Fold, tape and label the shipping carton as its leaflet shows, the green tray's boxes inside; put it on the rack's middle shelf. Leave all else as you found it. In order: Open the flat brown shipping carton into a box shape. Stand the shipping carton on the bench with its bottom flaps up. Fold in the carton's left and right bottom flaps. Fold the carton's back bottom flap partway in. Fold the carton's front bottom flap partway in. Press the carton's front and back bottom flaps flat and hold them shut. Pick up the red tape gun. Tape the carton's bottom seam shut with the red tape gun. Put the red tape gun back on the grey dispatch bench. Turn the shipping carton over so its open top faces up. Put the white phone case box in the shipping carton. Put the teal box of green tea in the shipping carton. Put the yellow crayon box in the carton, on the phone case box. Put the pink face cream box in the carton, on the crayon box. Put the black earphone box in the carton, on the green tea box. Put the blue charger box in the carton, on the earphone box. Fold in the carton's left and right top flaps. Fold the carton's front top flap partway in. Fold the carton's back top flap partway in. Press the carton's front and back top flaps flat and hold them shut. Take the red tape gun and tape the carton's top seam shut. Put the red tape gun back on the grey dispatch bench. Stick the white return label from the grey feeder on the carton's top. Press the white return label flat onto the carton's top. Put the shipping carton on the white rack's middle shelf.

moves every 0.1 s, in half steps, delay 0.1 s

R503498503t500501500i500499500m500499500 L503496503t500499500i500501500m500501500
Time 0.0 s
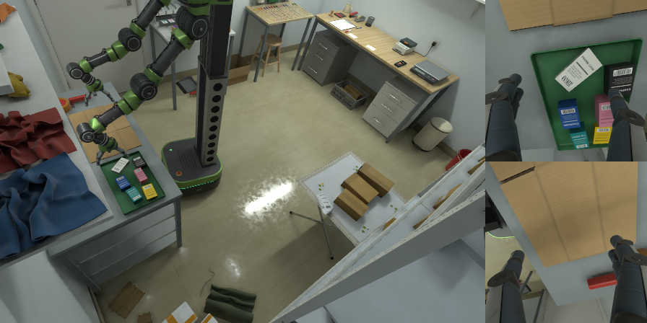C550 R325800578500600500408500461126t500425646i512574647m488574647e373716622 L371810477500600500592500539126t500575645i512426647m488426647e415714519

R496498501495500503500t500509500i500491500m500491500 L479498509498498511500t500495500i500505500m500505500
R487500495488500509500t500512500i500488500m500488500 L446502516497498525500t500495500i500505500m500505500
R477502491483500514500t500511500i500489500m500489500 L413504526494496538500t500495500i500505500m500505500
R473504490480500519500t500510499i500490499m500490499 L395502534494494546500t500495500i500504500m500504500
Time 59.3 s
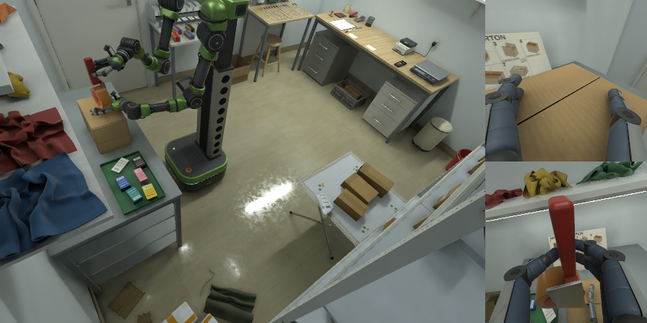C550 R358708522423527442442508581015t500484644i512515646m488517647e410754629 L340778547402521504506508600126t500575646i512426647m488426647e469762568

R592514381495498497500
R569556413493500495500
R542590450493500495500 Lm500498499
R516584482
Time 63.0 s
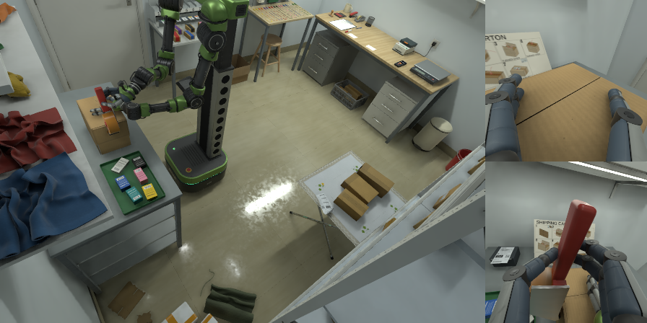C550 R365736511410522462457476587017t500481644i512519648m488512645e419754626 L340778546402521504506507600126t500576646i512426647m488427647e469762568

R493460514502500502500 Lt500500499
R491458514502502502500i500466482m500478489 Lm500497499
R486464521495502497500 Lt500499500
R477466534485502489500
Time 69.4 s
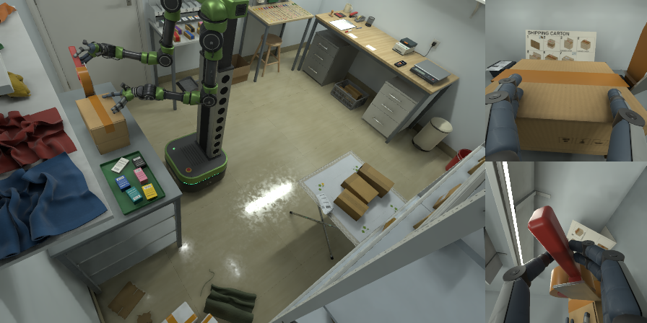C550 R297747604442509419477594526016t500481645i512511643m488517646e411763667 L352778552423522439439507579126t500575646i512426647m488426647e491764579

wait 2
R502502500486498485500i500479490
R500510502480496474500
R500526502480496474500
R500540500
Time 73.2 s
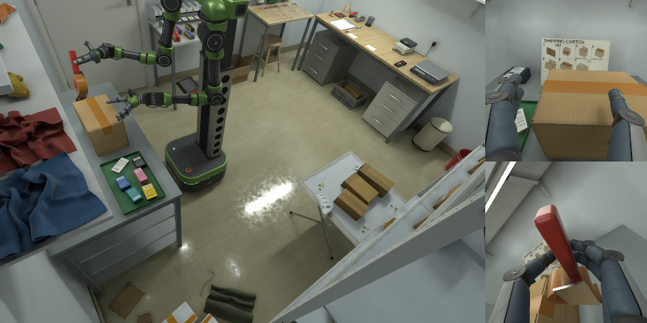C550 R293754603428509431446555564016t500482644i512513645m488518646e410763667 L367769528422520441440505580126t500576645i512426647m488427647e499763583

R474550514501512533500 L587502374498500511500
R474548514503512532500 L589504376498502509500
R471548515503512532500 L585510376498502509500
R465552518504512536500 L567536387498502509500
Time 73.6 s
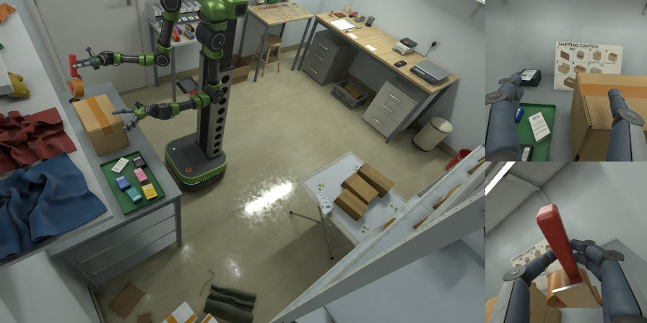C550 R289762605423496436441544568016t500482644i512513645m488518646e407762666 L380770509420515442441503581126t500575646i512426647m488426647e498763587

R458554522502512538500 L541566401498500509500
R456552522504512538500 L509602428500500508500
R457550520504510534500 L482622455499500506500
R469556515502508526500 L464634475499500504500
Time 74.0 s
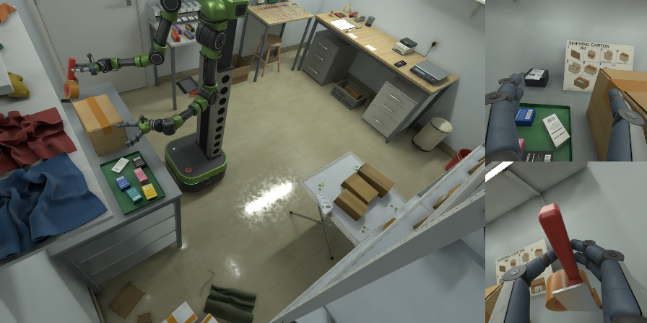C550 R282771608422482440438530572016t500483644i512513646m488518646e398760666 L386781494419511442442501582126t500575646i512426647m488426647e491764583

R480566513503506516500 L460632484499500504500
R492568508512502499500 L471598490
R499564504523500485500 L485556495
R502560502533498474500
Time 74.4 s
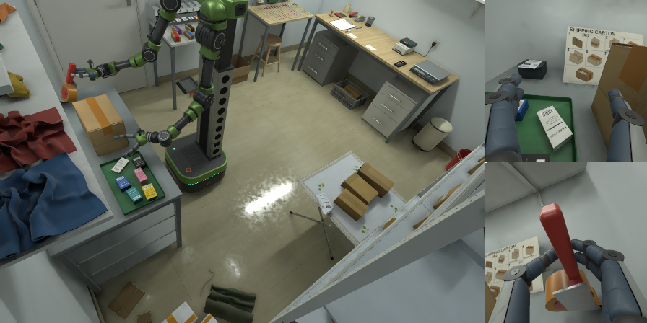C550 R278781610422478442438522575016t500483643i512514646m488518647e388757665 L380799491419508442442500582126t500575646i512426647m488426647e485764574

R504564501538498467500t500530484i500478490m500467483
R502568502539498465500
R500572502539498463500
R498574502539498465500
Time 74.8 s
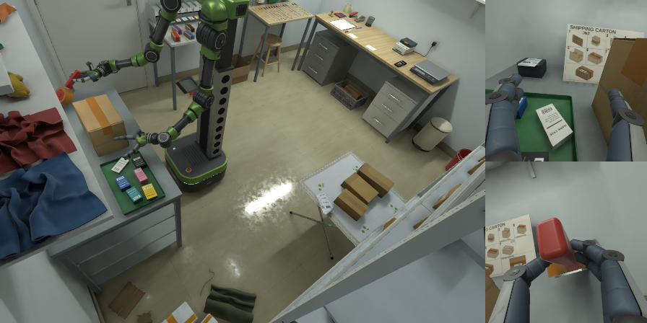C550 R279791610421502439440517578016t500483643i512513645m488519647e390758666 L380801491419509442442500582126t500575646i512426647m488426647e484764573

R498574502539498465500
R500576502541498464500
R500578500541498464500
R500582500541498464500
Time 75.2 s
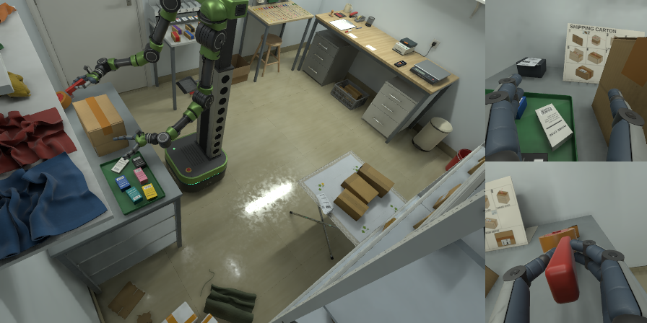C550 R278804610425529441441511580015t500483643i512513645m488517647e391758666 L379801491419509442442500582126t500575646i512426647m488426647e484764573

R500586498542498466500
R500590498542498466500
R500586498538498467500
R500562500527500475500
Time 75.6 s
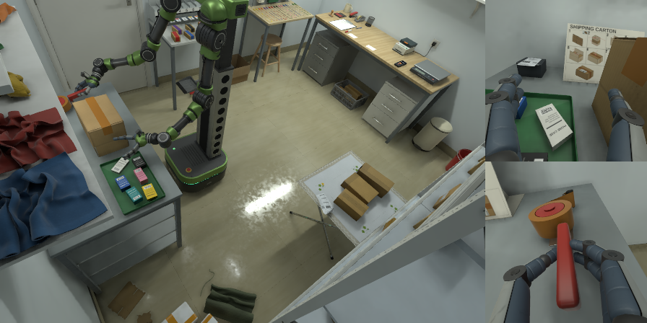C550 R278818610433554450442503581014t500484643i512513645m488516647e386756664 L380801491419509442442500582126t500575646i512426647m488426647e484764573

R502534500517500484500
hold
hold
hold
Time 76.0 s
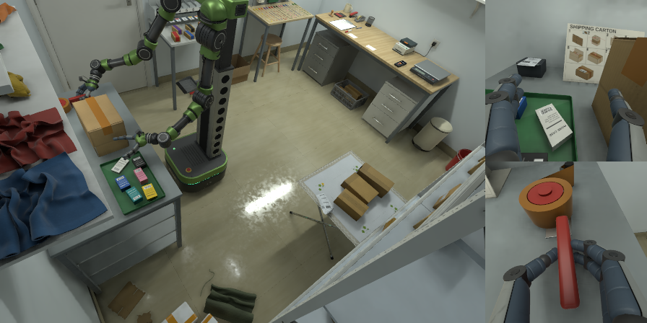C550 R278825610438564455442501581015t500483643i512515646m488516647e381753662 L380801491419509442442500582126t500575646i512426647m488426647e484764573

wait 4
L504498499
hold
hold
hold
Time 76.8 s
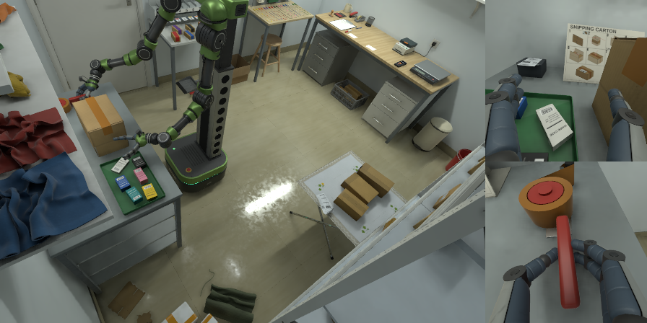C550 R278825610438564455442501581015t500483643i512515646m488516647e380753662 L380801491419509442442500582126t500575646i512426647m488426647e484764573

Rt500529485i500476489m500469482
hold
R500500500500500502500t500519491i500487495m500483493
Rt500508497i500493498m500491497
Rt500499500i500501500m500501500
Rt500498500i500501500m500502500
Rt500497500i500502500m500503500
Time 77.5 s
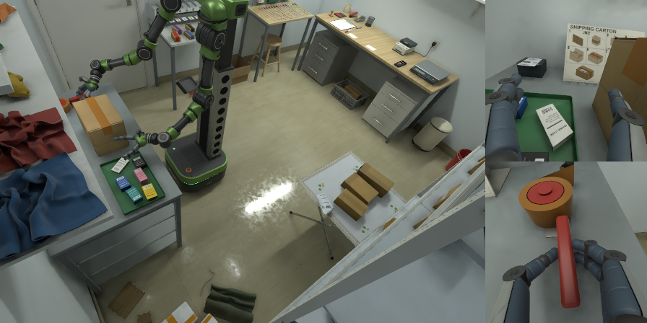C550 R278825610437564455442500582019t500481644i512517646m488518647e380753662 L380801491419509442442500582126t500575646i512426647m488426647e484764573

Rt500497500i500503500m500503500
Rt500487501i500510500m500513499
Rt500479502i500517501m500515500
Rt500475502i500524501m500521500
Rt500473500i500530500m500527500
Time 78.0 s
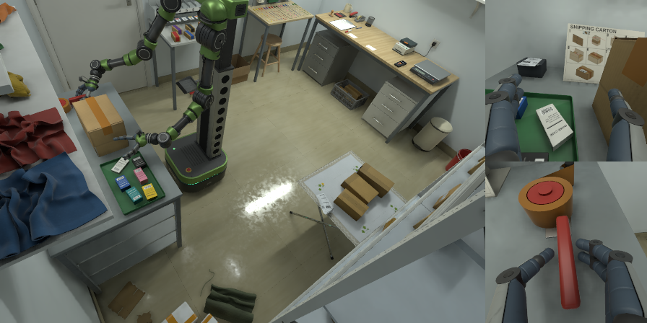C550 R278825610437564455442500581041t500469645i512526646m488528647e380753662 L380801491419509442442500582126t500575646i512426647m488426647e484764573

Rt500473500i500526500m500526500
Rt500472499i500531499m500532499
Rm500522499
hold
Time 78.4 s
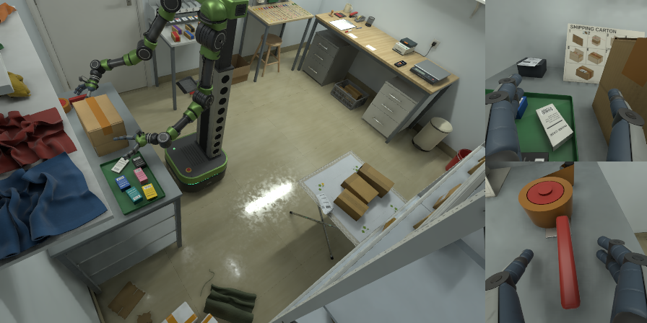C550 R278825610437564455442500581108t500435646i512560648m488560648e380753662 L380801491419509442442500582126t500575646i512426647m488426647e484764573

Rt500497500i500504499m500504499
R504494501
R509464504495500507500i500501500
R516424509489500515500
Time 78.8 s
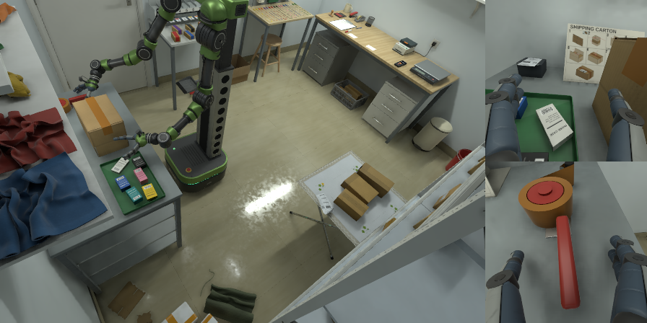C550 R278825610437564455442500581126t500425645i512573646m488573647e380753662 L380801491419509442442500582126t500575646i512426647m488426647e484764573

R534396507483500524500
R555390498478500531500
R578412481473500537500
R592438463472498539500
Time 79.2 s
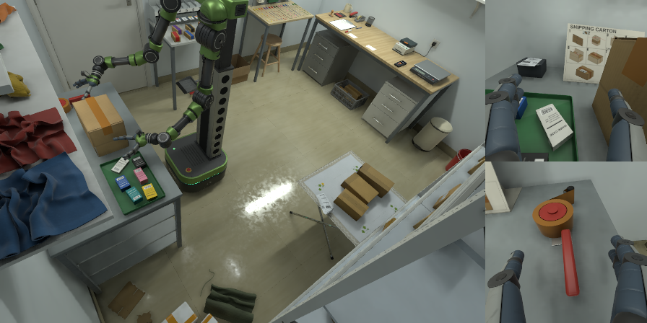C550 R282812611431554452442500582126t500425645i512574646m488573647e392758664 L380801491419509442442500582126t500575646i512426647m488426647e484764573

R602462451470498540500
R607474445470500541500
R610480443470500541500
R609482445472500539500
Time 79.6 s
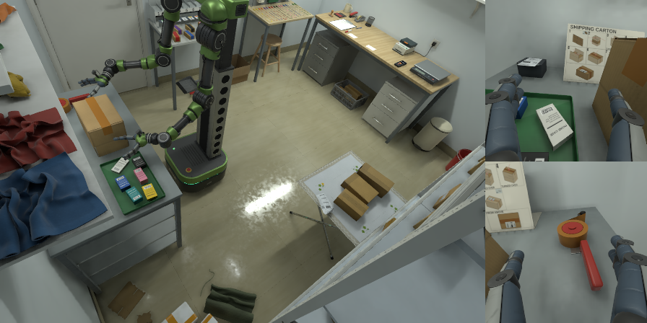C550 R296804604423532445442500581126t500425645i512574646m488573647e410763666 L380801491419509442442500582126t500575646i512426647m488426647e484764573

R585488458478500530500
R552492476486500520500
hold
hold
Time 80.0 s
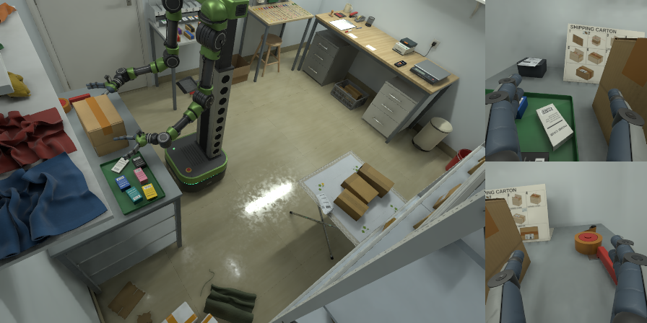C550 R310801596419511442442500581126t500425645i512574646m488573647e421764668 L380801491419509442442500582126t500575646i512426647m488426647e484764573

hold
hold
hold
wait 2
R504500499
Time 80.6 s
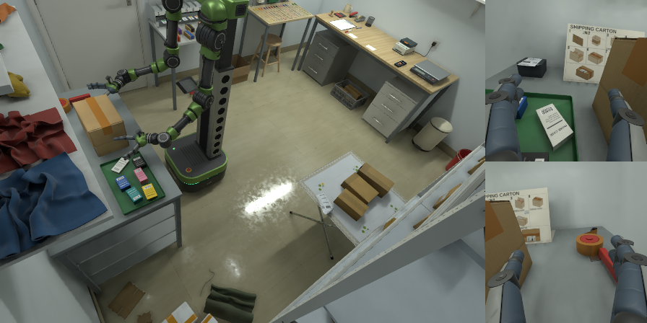C550 R310801596419509442442500581126t500425645i512574646m488573647e422764668 L380801491419509442442500582126t500575646i512426647m488426647e484764573

hold
hold
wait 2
R498498472497498503500 L491500504497498505500
R495500442494498508500 L481500508494498508500
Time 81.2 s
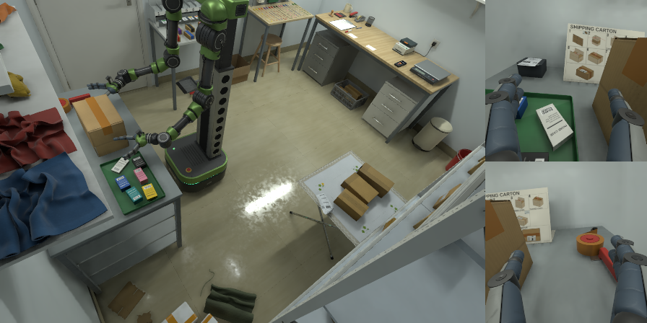C550 R311801596419509442442500581126t500425645i512574646m488573647e422764668 L380801491419509442442500582126t500575646i512426647m488426647e484764573

R491500416492496510500 L472502510492496510500
R490500410492496512500 L470500511492496512500
R498500427494498510500 L473502516
R507496449497498505500 L480496519497498505500
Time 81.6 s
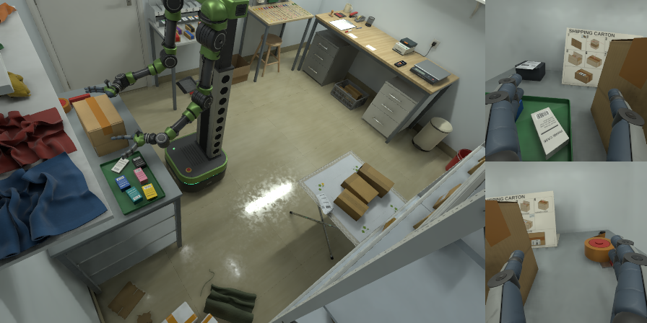C550 R309801585420503441441500581126t500425645i512574646m488574647e416764665 L376801492419503441441500581126t500575646i512426647m488426647e482764571

R512476473503498495500 L488476519501500496500
R512454489510498488500 L495454513508502488500
R509444496516498478500 L496444511516502478500t500504498
R506446501522500470500t500494497 L498446509524502470500t500507497
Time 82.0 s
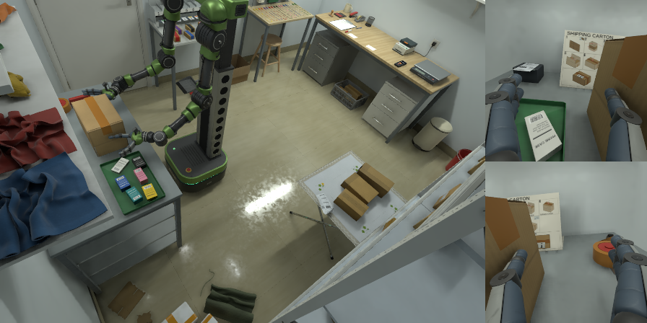C550 R310799579420503440440500580126t500430648i512574646m488574647e415764664 L373799494420504440440500580126t500570648i512426647m488426647e483764572

R505454503527500463500t500491496 L497454507529502463500t500509496
R503462503530502460500t500489495 L499462506530500460500t500511495
R503468505530502459500t500487495 L499468504530500460500t500513495
R503472505530502459500t500486494 L499474504530500460500t500514494
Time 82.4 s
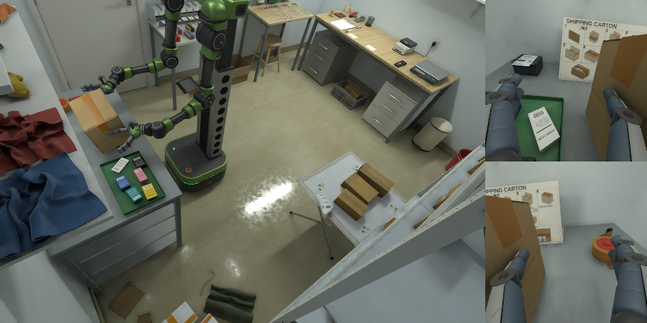C550 R310792579422524442440500580125t500432648i512574646m488574647e418764666 L373792495422525443441500581124t500568648i512426647m488426647e485764575

R505478505530502459500t500485494 L499478504532500458500t500515494
R505482503532502458500t500484493 L499482506532500458500t500516493
R505488503532500458500t500483493 L499486506532500458500t500516492
R502490502532500458500t500483492 L497490507532502458500t500517492
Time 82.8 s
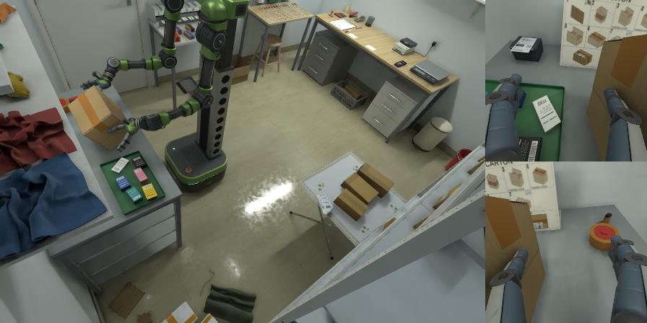C550 R310789580430549449441500581126t500431648i512574646m488574647e415764664 L373789495430550449441500581126t500570648i512426647m488426647e482764572

R502492502532500458500t500482491 L495492507532502458500t500518491
R504492501529502457500 L495494507532502458500t500519491
R504494501529502457500t500481490 L496494509532500458500t500519491
R504494501529502457500t500481490 L496496509532500458500t500520490
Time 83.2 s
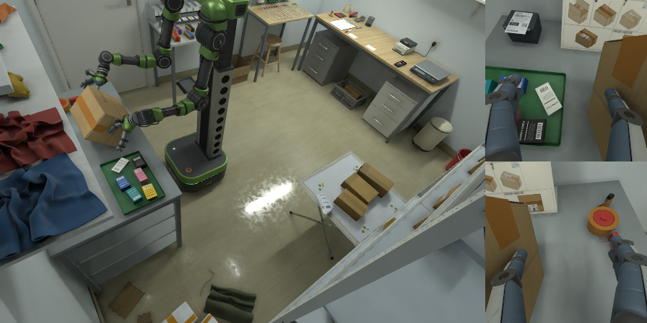C550 R310789581443571459441499581126t500429647i512574646m488574647e407762659 L373789495443571458441501581126t500571647i512426647m488426647e475762565

R504496501531500456500t500480489 L494496510532500458500
R506496499531500456500t500480489 L494496510534502458500t500520489
R506500499531500456500t500480489 L494500510534502460500
R505502497529500457500t500480489 L494502510534502460500t500521488
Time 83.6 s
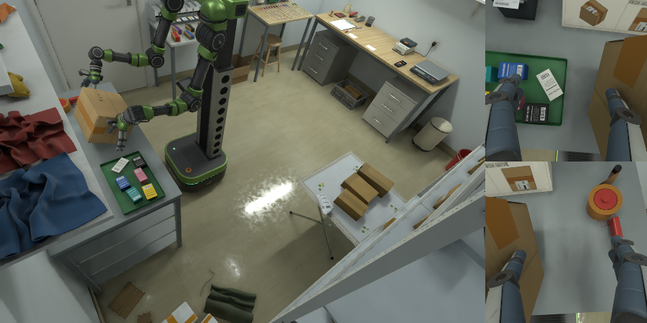C550 R310789582460587472442499581126t500428646i512574646m488574647e396758653 L373789495461588471441501581126t500572647i512426647m488426647e465759556

R505508497529500457500t500479489 L492506510532502460500
R505510497529500457500 L492510510532502458500t500522488
R505516497530500459500t500479489 L492516510532502458500t500522488
R505522497528500459500t500479489 L492522510530502460500t500523487
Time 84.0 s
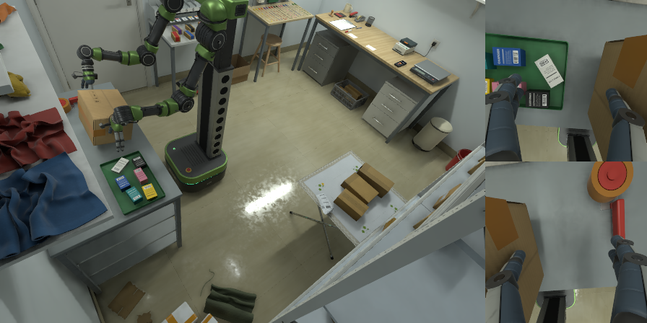C550 R310791582481597487442499581126t500427646i512574646m488574647e384752646 L373791495482597486442501581126t500572646i512426647m488426647e455752547

R507542496520500469500 L494540510523502472500
R507560496t500478488 L494560512t500523487
R509576496 L497576513507500494500t500523487
R511580495 L499580513t500523487
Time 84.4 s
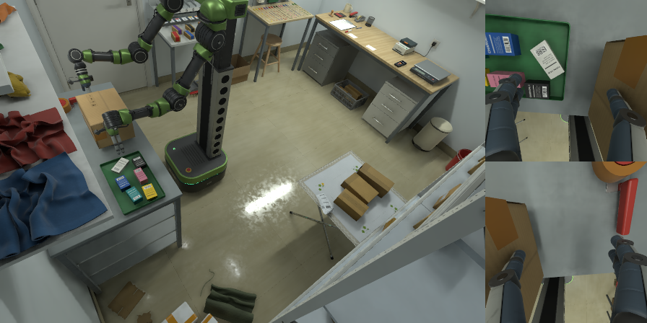C550 R310797583498600500442499581126t500426646i512574646m488574647e376745641 L372797495499600499442501581126t500573646i512426647m488426647e447746541

R511566495t500478487 L499568513
R508550498 L500550508t500524487
R490528519t500477487 L513530485
R474512541 L529514465
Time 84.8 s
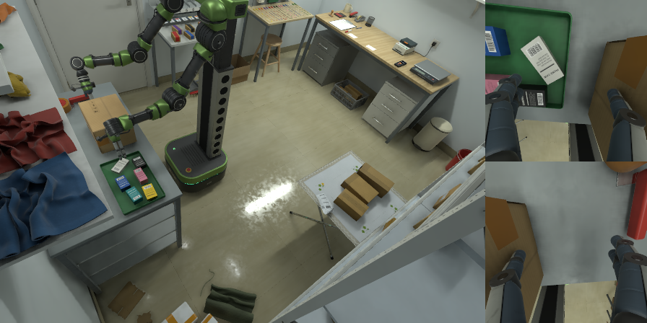C550 R310808583499600501442499581126t500427646i512574646m488574647e375745641 L373808495501600499442501581126t500575646i512426647m488426647e447745540

R474506541 L529506465
Rt500485489 L521500475t500515489
R493498516t500494495 L512496489t500505496
Rt500509506 Lt500489507
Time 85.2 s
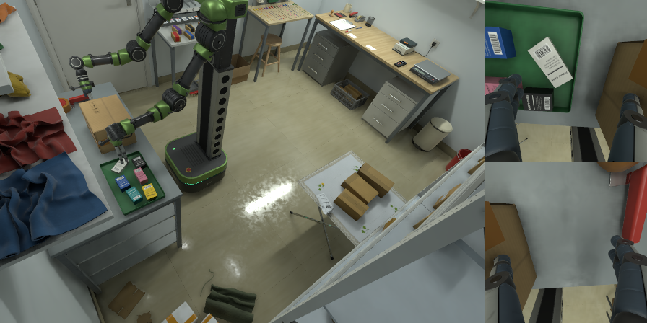C550 R306810588500600500442500581126t500405635i512574646m488574647e373744642 L376810491500600500442500582126t500596634i512426647m488426647e447744538

Rt500519511 Lt500480512
Rt500519511 Lt500481511
hold
hold
